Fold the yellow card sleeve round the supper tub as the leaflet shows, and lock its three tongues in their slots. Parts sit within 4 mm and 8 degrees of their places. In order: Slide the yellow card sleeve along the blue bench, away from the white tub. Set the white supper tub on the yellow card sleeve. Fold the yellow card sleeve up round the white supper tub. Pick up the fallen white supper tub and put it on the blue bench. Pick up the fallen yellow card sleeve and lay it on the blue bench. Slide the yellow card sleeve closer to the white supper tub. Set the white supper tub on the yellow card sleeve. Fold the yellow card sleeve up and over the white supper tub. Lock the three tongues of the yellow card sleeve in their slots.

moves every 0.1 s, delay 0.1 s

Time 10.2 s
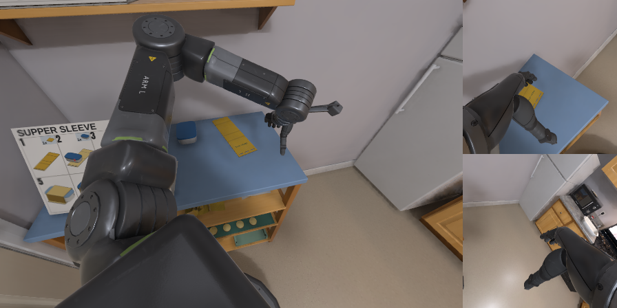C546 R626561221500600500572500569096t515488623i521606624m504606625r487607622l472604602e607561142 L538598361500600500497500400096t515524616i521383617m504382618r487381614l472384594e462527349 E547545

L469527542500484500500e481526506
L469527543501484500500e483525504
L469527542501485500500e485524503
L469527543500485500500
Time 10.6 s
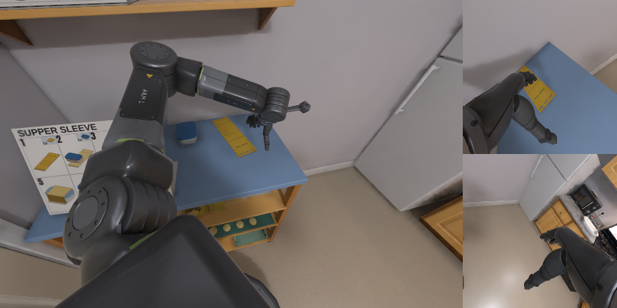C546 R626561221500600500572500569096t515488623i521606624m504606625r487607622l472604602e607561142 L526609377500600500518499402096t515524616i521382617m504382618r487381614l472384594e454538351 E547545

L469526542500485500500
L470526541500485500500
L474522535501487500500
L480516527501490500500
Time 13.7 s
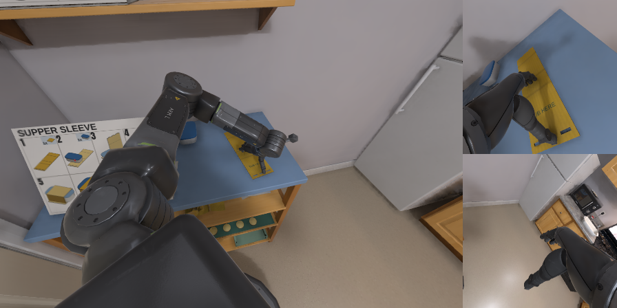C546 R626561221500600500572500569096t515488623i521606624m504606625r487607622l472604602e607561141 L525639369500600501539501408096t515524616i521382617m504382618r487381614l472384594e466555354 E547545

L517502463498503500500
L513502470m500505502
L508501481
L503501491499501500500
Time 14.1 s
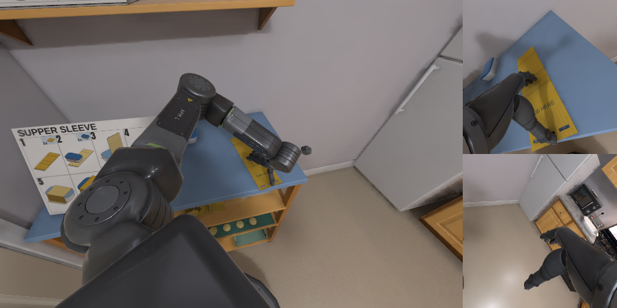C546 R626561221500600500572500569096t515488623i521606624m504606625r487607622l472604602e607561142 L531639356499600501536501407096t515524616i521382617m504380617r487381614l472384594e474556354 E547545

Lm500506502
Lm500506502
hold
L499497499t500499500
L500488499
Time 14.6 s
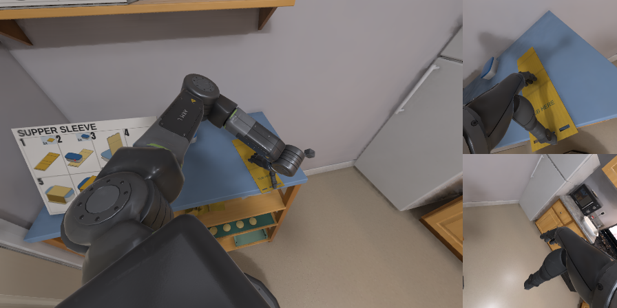C546 R626561221500600500572500569096t515488623i521606624m504606625r487607622l472604602e607561142 L532639354499600501536501407096t515524616i521382617m504381618r487381614l472384594e476556353 E547545

L502482494500500500500m500504502
L506484487502500500500m500498499
L510490481503500501500t500501500m500496498
L511494480503500501500t500501500m500496498
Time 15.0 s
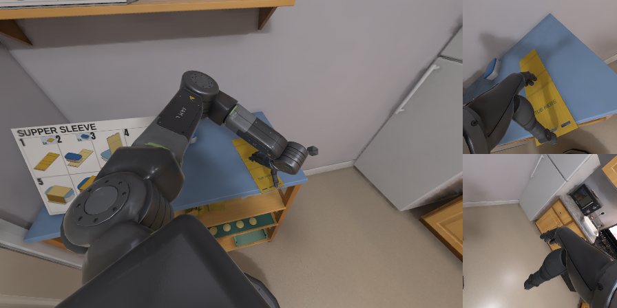C546 R626561221500600500572500569096t515488623i521606624m504606625r487607622l472604602e607561142 L533634351499600502536502407096t515523616i521382617m504386620r487381614l472384594e477554353 E547545

L508496485502500501500
L503498492
L500499498m500499500
L499500500500500500500
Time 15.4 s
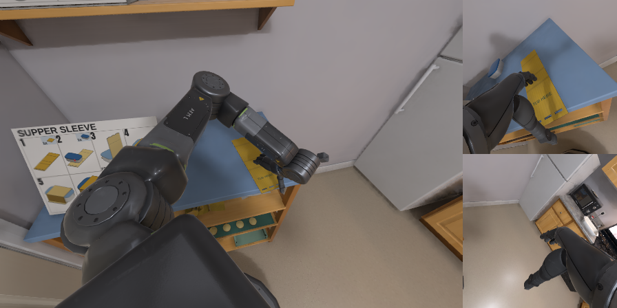C546 R626561221500600500572500569096t515488623i521606624m504606625r487607622l472604602e607561142 L537632345498600505536505407096t515524616i521382617m504382618r487381614l472384594e483554352 E547545

hold
L499501501
L498508503502499501500
L497516505505499501500
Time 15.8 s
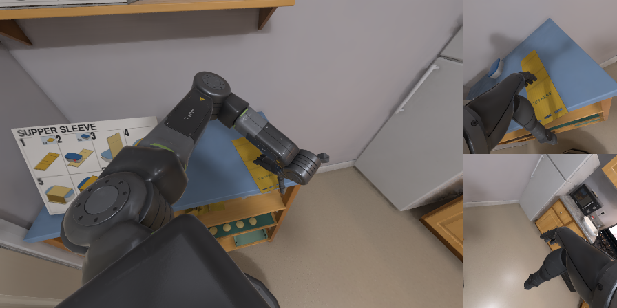C546 R626561221500600500572500569096t515488623i521606624m504606625r487607622l472604602e607561142 L537632345498600505536505407096t515524616i521382617m504382618r487381614l472384594e484554352 E547545

L497520505505499501500
L497518505504500501500
L497512507503500501500
L496507508
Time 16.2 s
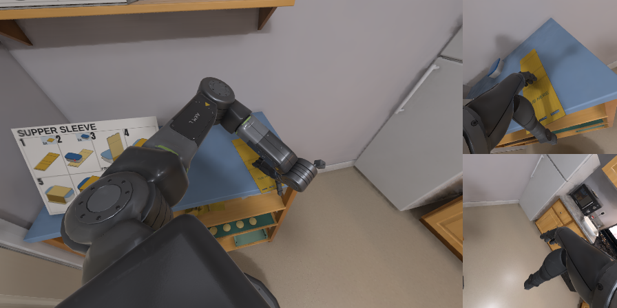C546 R626561221500600500572500569096t515488623i521606624m504606625r487607622l472604602e607561142 L536639347496599510536511408096t515524616i521382617m504382618r487381614l472384594e486558351 E547545

L497503506501500500500
hold
hold
hold
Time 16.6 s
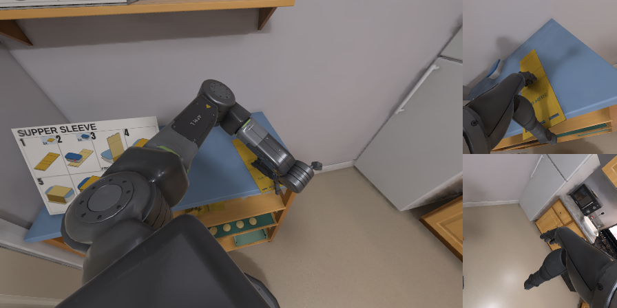C546 R626561221500600500572500569096t515488623i521606624m504606625r487607622l472604602e607561142 L535641349495599513536513408096t515524616i521382617m504381618r487381614l472384594e486559351 E547545

L499500501498500499500t500494503i500504503m500505504r500505504l500505504
L499499501497500499500t500489507i500510507m500511507r500511507l500511508
Lt500489506i500511507m500512507r500511507l500511508
Lt500498501i500501500m500503500r500504502l500503502
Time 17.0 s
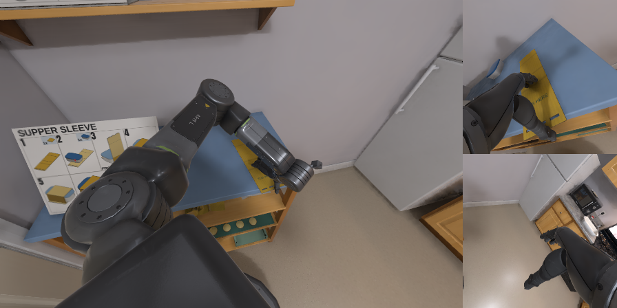C546 R626561221500600500572500569096t515488623i521606624m504606625r487607622l472604602e607561142 L535640350496599512536513408096t515520619i521385619m504382620r487386618l472389597e486558352 E547545

Lt500497500i500501499m500504499
Lt500492501i500502499m500504499
hold
L499499501495500498500t500491503i500506503m500507503r500502501l500502502
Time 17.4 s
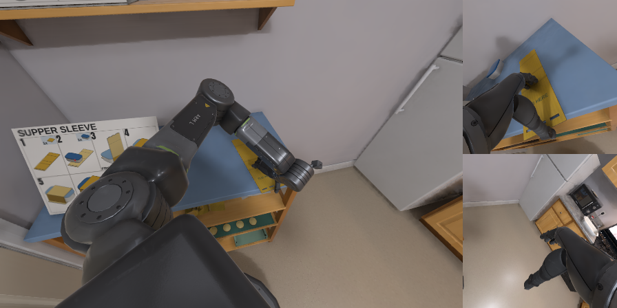C546 R626561221500600500572500569096t515488623i521606624m504606625r487607622l472604602e607561142 L535640350495599511536512408096t515515620i521388620m504383619r487390620l471392600e486558352 E547545

L498495501490500496500i500505502
L498492503485500494500t500494502
L497491504483500493500t500493502i500505502r500502501
L497491508482500493500
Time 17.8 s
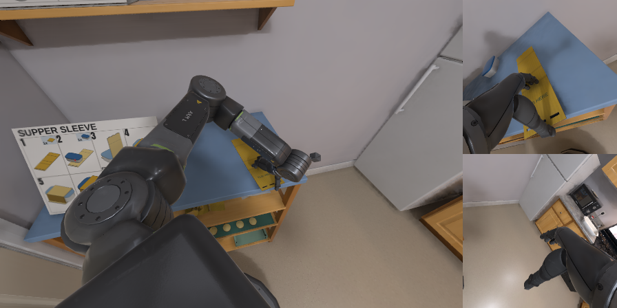C546 R626561221500600500572500569096t515488623i521606624m504606625r487607622l472604602e607561142 L535638350500600500536500407096t515513621i521391621m504384620r487391621l471394601e480557353 E547545

L496491513482500493500
L495492518483500494500t500493502m500506502r500501501l500501501
L494493521485500494500t500493502i500503501m500506503r500501500
L494495522488500495500
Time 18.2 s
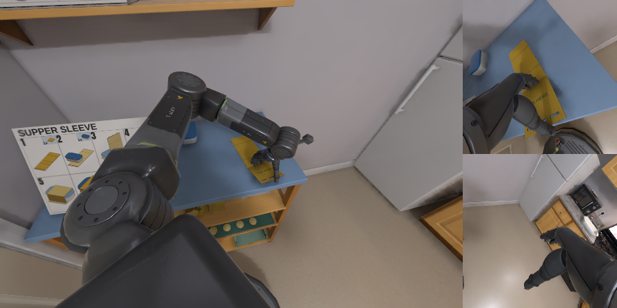C546 R626561221500600500572500569096t515488623i521606624m504606625r487607622l472604602e607561142 L534634354508598479536478409096t516512622i521393622m504387621r488393622l471395602e468554354 E547545

L494497521490500496500
L496500517495500498500t499493501i500503501m501504501r500502500l501501501
L497503512502500501500
L499506507508501503500e509498500
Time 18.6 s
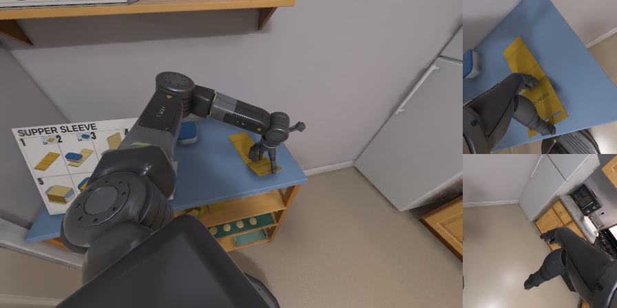C546 R626561221500600500572500569096t515488623i521606624m504606625r487607622l472604602e608561142 L533632360511595471535469412096t516511623i521394623m503389623r488394621l472396602e461554354 E547545

L500508503511501504500t499494501
L500507501510500503500
L500505500
hold
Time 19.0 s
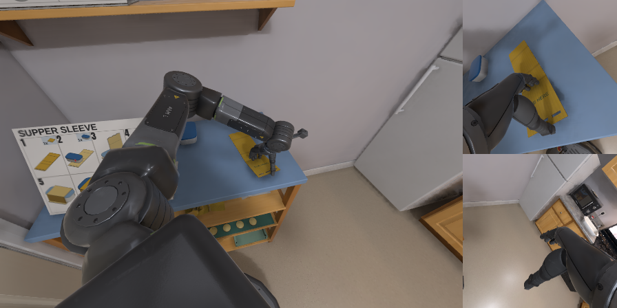C546 R626562221500600500572500569096t515488623i521606624m504606625r487607622l472604602e607561142 L533635362506599484536483408096t516510622i521394623m504388622r488395621l473398604e465554354 E547545

hold
L498491501499500500500
L498479502501500501500t499499500i500499499m500502500r500496498l499495497
L496468506505500502500t501508497i500492496m500496497r500489495l500492495
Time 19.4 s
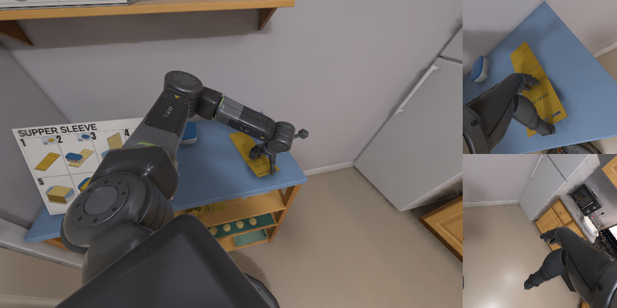C546 R626561221500600500572500569096t515488623i521606624m504606625r487607622l472604602e607561142 L533634362506599485536484408096t515510622i521394623m504388622r488395621l473398604e466554354 E547545

L494465509510500504500t499514494i500487493m500493495r500486493l500489492
L494469510511500504500t501515493m500492495
L495476509510500504500t500509495m500495497r500494496
L497486506506500502500t499503498l499496497
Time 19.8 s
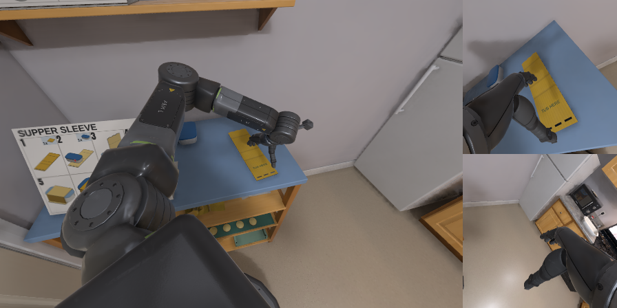C546 R626561221500600500572500569096t515488623i521606624m504606625r487607622l472604602e607561142 L531621365501600497536496407096t516524617i521382617m504381617r488381615l473389598e465548354 E547545

Lt499500500l499496497
Lt499500500l499496497
L499500500l499497497
hold
hold
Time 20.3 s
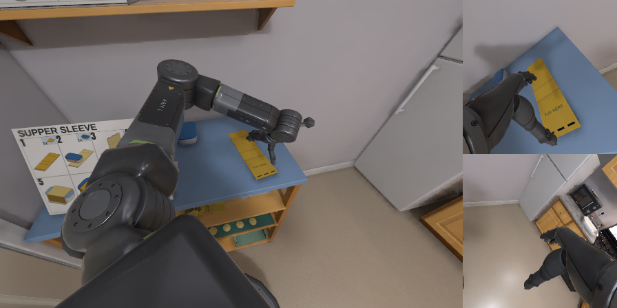C546 R626561221500600500572500569096t515488623i521606624m504606625r487607622l472604602e607561141 L530619367500600500536500407096t515526616i521381616m504380617r487380613l472385595e465547353 E547545

hold
L499500500
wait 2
L499500501 B503498502
B512491507
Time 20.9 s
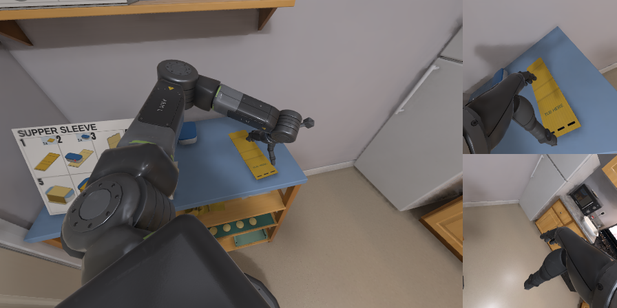C546 R626561221500600500572500569096t515488623i521606624m504606625r487607622l472604602e607561141 L530619366500600500536500407096t515526615i521381616m504380617r487380613l472386595e465547353 E547545

B525481514
B537473521
B543469524
L505500500 B544468525
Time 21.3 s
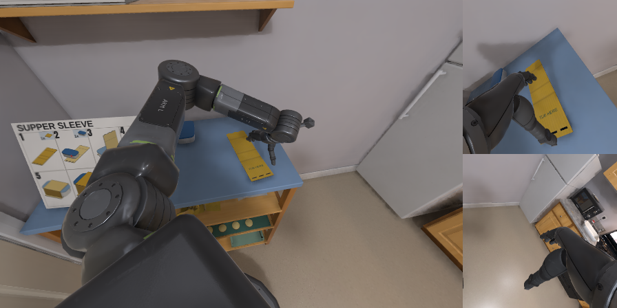C546 R627561221500600500572500569096t515488623i521606624m504606625r487607622l472604602e605561141 L531619367500600500536500407096t515526615i521381616m504380617r487380613l472386595e465547354 E547545

B539471522
B529478517
B516488509
hold
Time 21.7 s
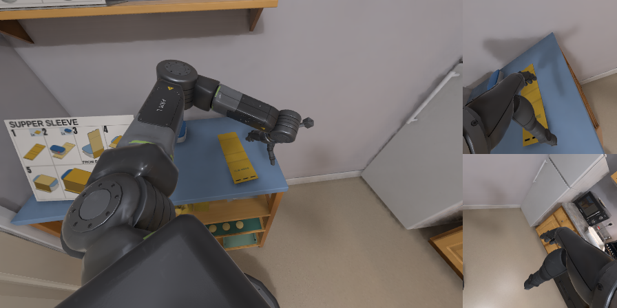C546 R625562221499600500572501569096t515488623i521606624m504606625r487607622l472604602e603561141 L528619366499600500536500407096t515526615i521381616m504380617r488380613l472386595e461547353 E547545

hold
hold
hold
hold
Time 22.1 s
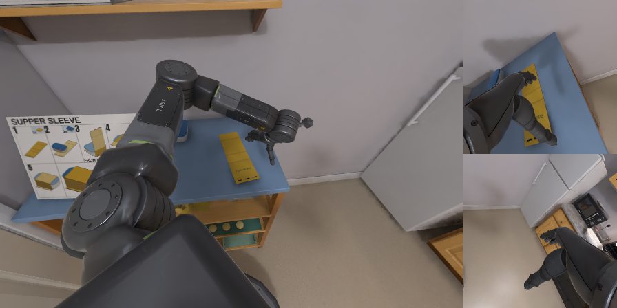C546 R626561221500600500572500569096t515488623i521606624m504606625r487607622l472604602e608561142 L530619367500600500536500407096t515526615i521381616m504380617r488380613l472386595e465547354 E547545

hold
hold
hold
hold
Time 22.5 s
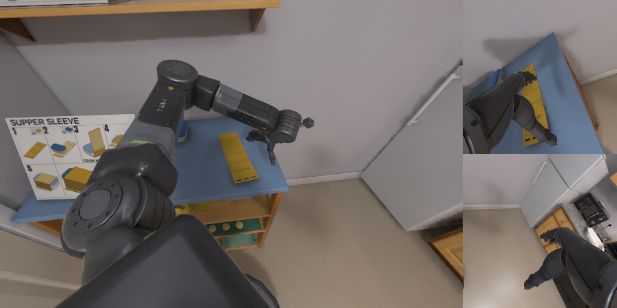C546 R626562221500600500572500569096t515488623i521606624m504606625r487607622l472604602e607561141 L530619366500600500536500407096t515526615i521381616m504380617r488380613l472386595e464547353 E547545

L486499507500495500500
L472500515501490501500
L458500523501485502500
L451500526501482502500
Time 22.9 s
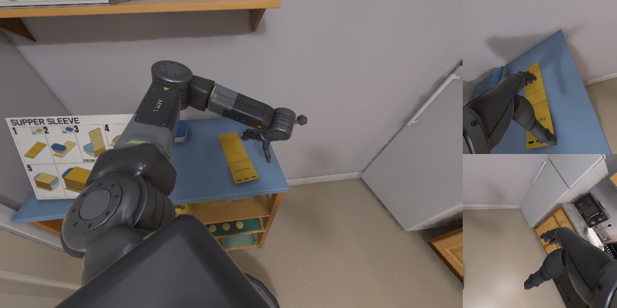C546 R626561221500600500572500569096t515488623i521606624m504606625r487607622l472604602e607561142 L523619370499600501544501410096t515526615i521381616m504380617r488380613l472386595e461547353 E547545

L449500528501481502500
L448500528501481502500
L449500528501481502500
L449500528502481503500
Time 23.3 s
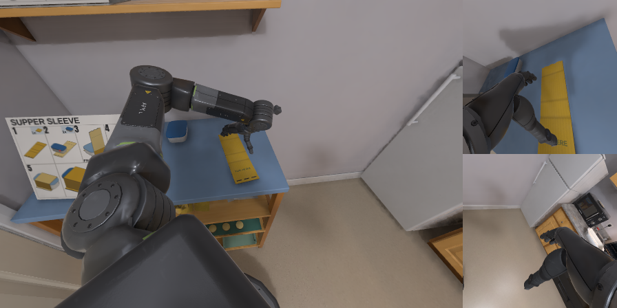C546 R626561221500600500572500569096t515488623i521606624m504606625r487607622l472604602e607561141 L504619381497600501565503424096t515526615i521381616m504380617r488380613l472386595e449549352 E547545

L449500528502481503500
L449500528501481503500e478502494
L449500527501481502500e481502494
L449500528502481502500e483502495
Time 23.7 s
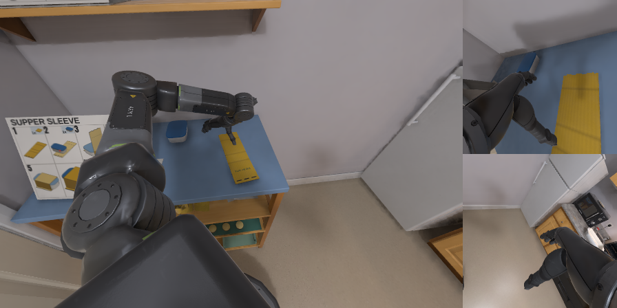C546 R626561221500600500572500569096t515488623i521606624m504606625r487607622l472604602e607561141 L484620391493600501582507443096t515526615i521381616m504380617r488380613l472386595e439551349 E547545

L449500528502481502500e486503495
L449500528502481502500
L449500528501481503500
L449500528501481503500
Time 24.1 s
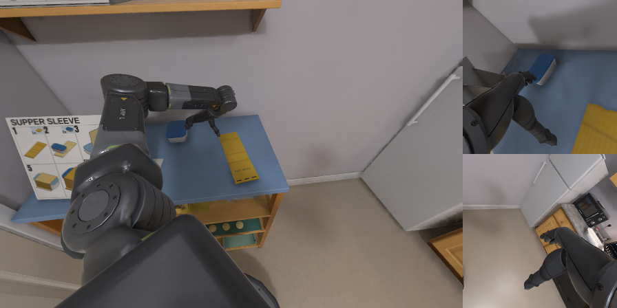C546 R626561221500600500572500569096t515488623i521606624m504606625r487607622l472604602e607561141 L463620402490600501594510466096t515526615i521381616m504380617r488380613l472386595e433552347 E547545

L450500528502481503500
L450500528502481502500
L449500528502481502500
L451499527502481502500
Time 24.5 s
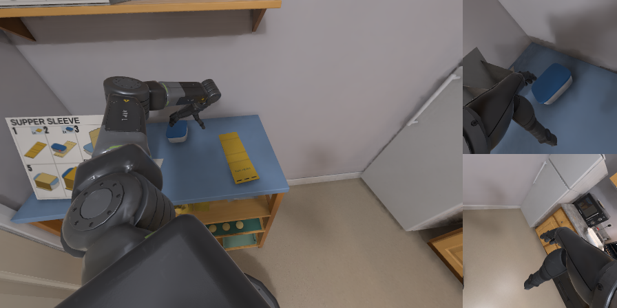C546 R626561221500600500572500569096t515488623i521606624m504606625r487607622l472604602e607561141 L446620411487599500599512488096t515526615i521381616m504380617r488380613l472386595e433553347 E547545

L458499523502484503500
L468499518501488502500
L482499510501493502500
L493499504501497501500
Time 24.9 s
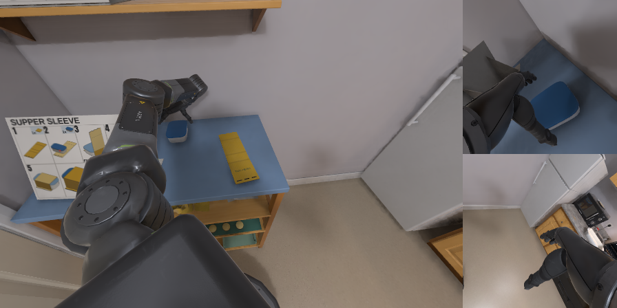C546 R626561221500600500572500569096t515488623i521606624m504606625r487607622l472604602e608561141 L429621420485599498598515510096t515526615i521381616m504380617r488380613l472386595e441556350 E547545

hold
hold
L501498500
hold
L502504500
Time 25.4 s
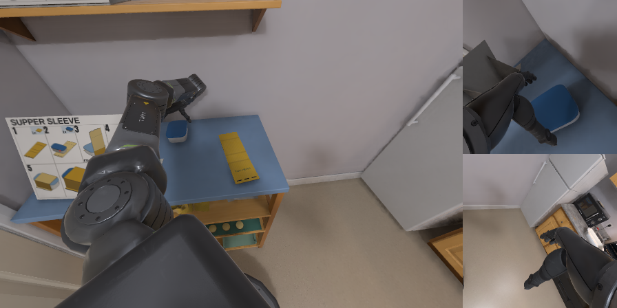C546 R626561221500600500572500569096t515488623i521606624m504606625r487607622l472604602e608561141 L427621421485599498598515513096t515526615i521381616m504380617r488380613l472386595e443557351 E547545

L504512501
L505520501
L503524501
L501525500
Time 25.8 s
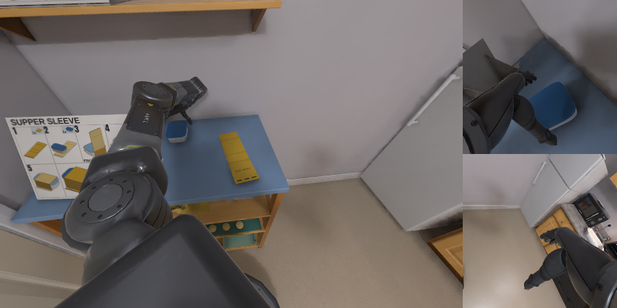C546 R626561221500600500572500569096t515488623i521606624m504606625r487607622l472604602e608561141 L428625422485599498598515513096t515526615i521381616m504380617r488380613l472386595e445559351 E547545

L500523500
L500517499
hold
hold
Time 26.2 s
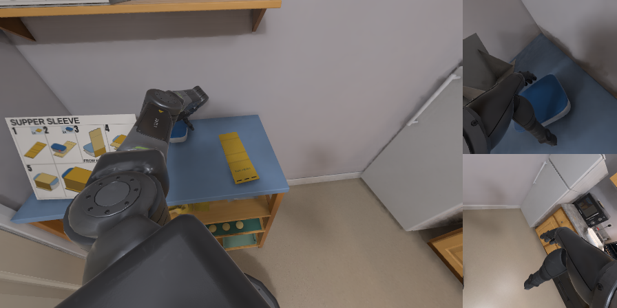C546 R626561221500600500572500569096t515488623i521606624m504606625r487607622l472604602e607561141 L428634422485599498598515513096t515526615i521381616m504380617r488380613l472386595e449565352 E547545

L501499500500499500500
hold
hold
hold
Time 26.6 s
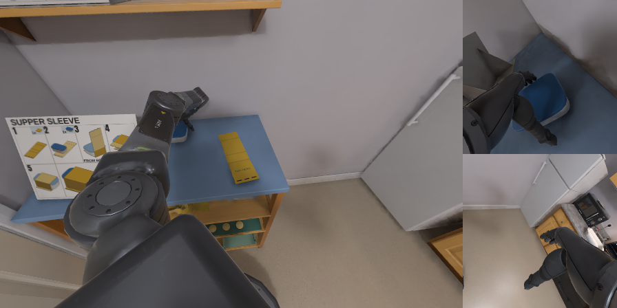C546 R626561221500600500572500569096t515488623i521606624m504606625r487607622l472604602e608561141 L428635422485599498598515514096t515526615i521381616m504380617r488380613l472386595e450566352 E547545

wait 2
L501498499
hold
L501498499
hold
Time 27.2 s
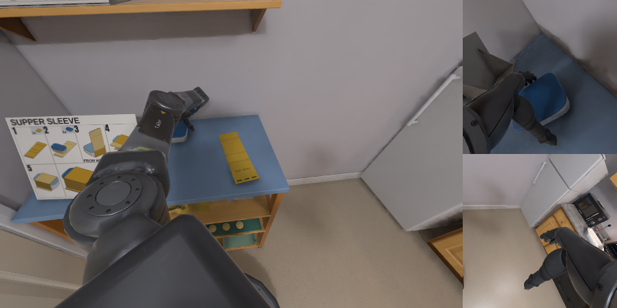C546 R626561221500600500572500569096t515488623i521606624m504606625r487607622l472604602e607561141 L428634422485599498598516514096t515526615i521381616m504380617r488380613l472386595e450566352 E547545

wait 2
Lt500495503i500506504m500506504r500505504l500512509
Lt500488507i500511507m500512507r500511507l500517511
Li500512508m500512508r500512507l500515509
Lt501491505i500512506m500512505r500512505l500509504
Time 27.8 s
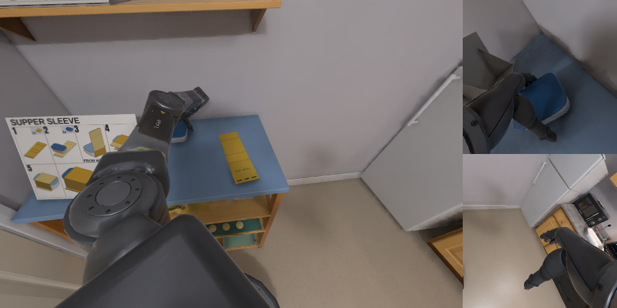C546 R626561221500600500572500569096t515488623i521606624m504606625r487607622l472604602e607561141 L428634422484599498598516514096t514519620i521387621m504388622r488387618l472399604e450565352 E547545

Lt500492503i500500499m500512502r500511502l500510504
Lt500498501i500499499m500512500r500510501l500507503
Lm500512500r500501500l500503501
Lt500484504i500512504m500501500r500503501l500496498
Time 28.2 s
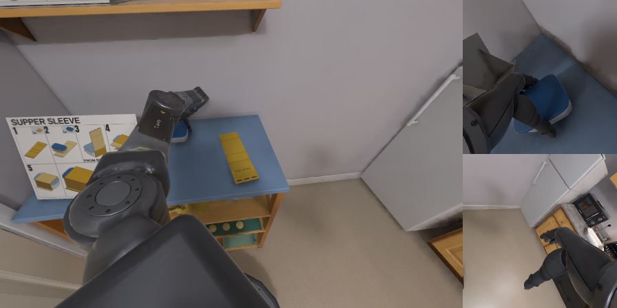C546 R626561221500600500572500569096t515488623i521606624m504606625r487607622l472604602e607561142 L428634422484599498598516514096t515516622i521389622m504398625r487397621l472405607e450565352 E547545

Lt500468507i500518506m500503501r500504501l500495498
Lt500458505i499523506m500507501r500506501l500496499
Li499523506m501510501r500507501
L501500501t500464504m501512501r501508502
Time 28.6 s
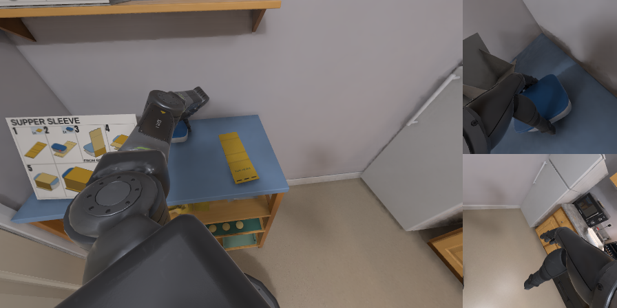C546 R626561221500600500572500569096t515488623i521606624m504606625r487607622l472604602e607561142 L428634422484599498598516514096t515509624i521391623m504397625r487395621l472400605e450565352 E547545

L501490500t500468503i500525506m501513501r501510502
L501480500
L499471499500501500500
L498470499
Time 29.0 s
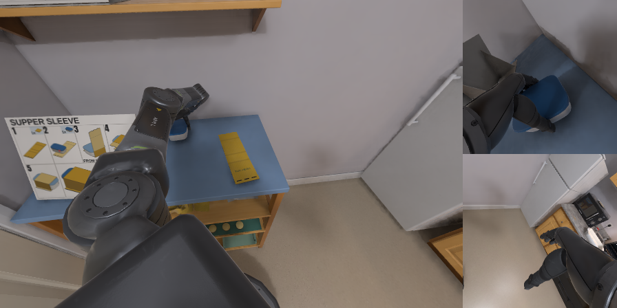C546 R626561221500600500572500569096t515488623i521606624m504606625r487607622l472604602e608561141 L428629422484599498598516513096t516508624i521392623m504397626r487396621l473402606e448563351 E547545

L499479498500501500500t498468503i499523505l499500500
L500490499
hold
L501498500t497468503i500522505
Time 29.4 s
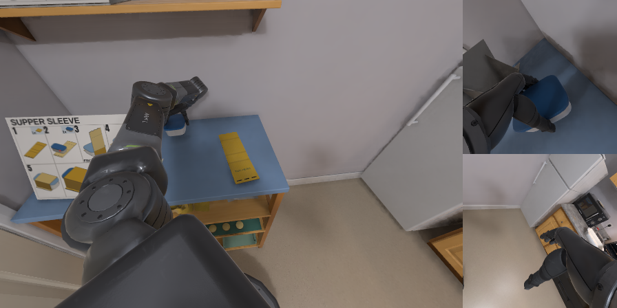C546 R626561221500600500572500569096t515488623i521606624m504606625r487607622l472604602e608561141 L428623422484599498598516512096t516508624i521392623m504397626r487396621l472403606e444559351 E547545

hold
L507497494500503500500
L517497486500508500500e478488494
L528497477500513500500e469485490
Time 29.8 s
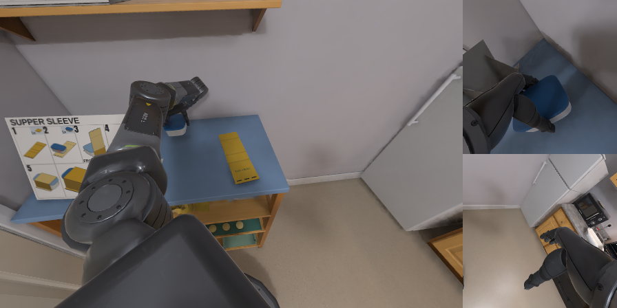C546 R626561221500600500572500569096t515488623i521606624m504606625r487607622l472604602e608561141 L429623420484599498598516510096t516508624i521393623m504397626r487396621l473403606e444558350 E547545

L536497471500517500500t496468503
L542497467500520500500
L544497466500521500500
L544497466499521500500
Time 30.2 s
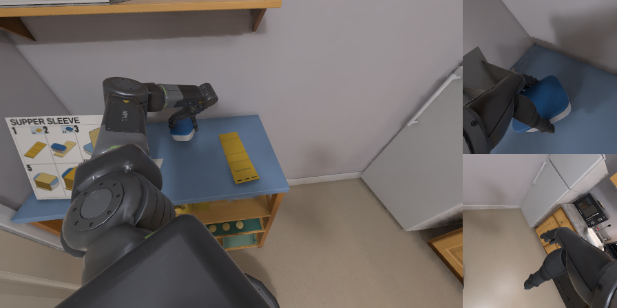C546 R626561221500600500572500569096t515488623i521606624m504606625r487607622l472604602e608561141 L443623410484599503598516487096t514508624i521393624m504397626r487396621l472402606e432554347 E547545

L544498467499520499500
L544498467499520499500
L543498467499520500500t499469503
L543498466499521500500
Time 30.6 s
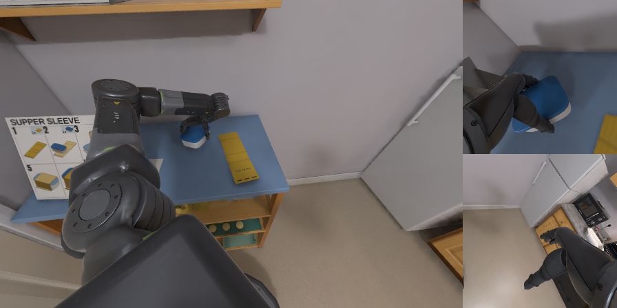C546 R626561221500600500572500569096t515488623i521606624m504606625r487607622l472604602e608561141 L460622398486599507591516461096t514508624i521393624m504397626r487396621l472402606e427554344 E547545

L543498467499521500500e507496504
L543498467500520500500e509494506
L542498467500520500500e514494506
L542498467499520500500
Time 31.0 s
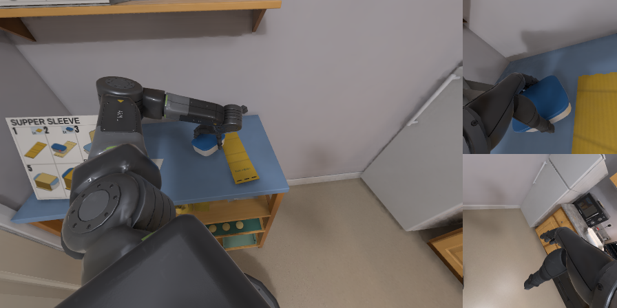C546 R626561221500600500572500569096t515488623i521606624m504606625r487607622l472604602e607561141 L477622385487599510576516437096t514508624i521393624m504398626r487396621l472402606e430553346 E547545

L542498468499520500500i499521505r501511502
L542498467499520499500
L542498468500521499500
L542498467500521500500
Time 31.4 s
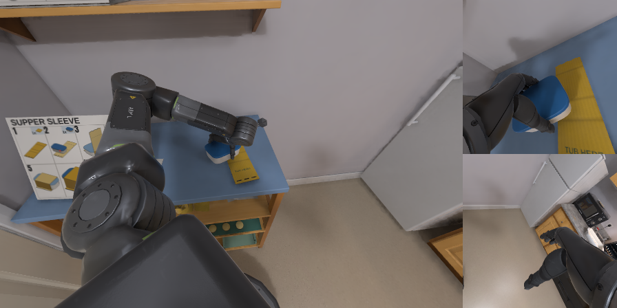C546 R626561221500600500572500569096t515488623i521606624m504606625r487607622l472604602e607561141 L493622373491599513557516419096t514508624i521393624m504398626r487396621l472402606e437552349 E547545

L542498468500521500500e533494509
L539498470499518500500
L533498475499516500500
L521498483499511500500
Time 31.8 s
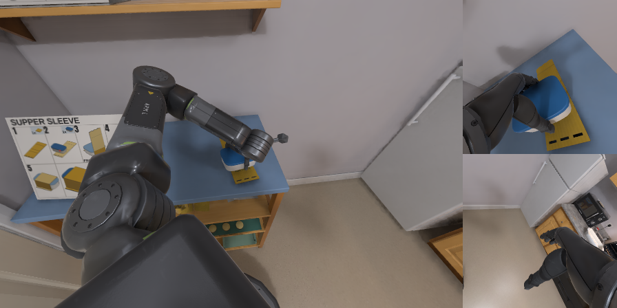C546 R626561221500600500572500569096t515488623i521606624m504606625r487607622l472604602e607561141 L509622361494599515533516407096t514508624i521393624m504398626r487396621l472402606e449550352 E547545

L510498492
hold
hold
Lt500470503i499520505l499500500
